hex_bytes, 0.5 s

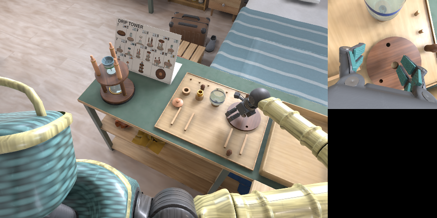R 363 1001 619, -14 96 26, 89 0 46, 92. Camera 1065, -2 84 55, 100 2 0

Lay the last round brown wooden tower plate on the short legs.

7F67FE8428008007FF2EA
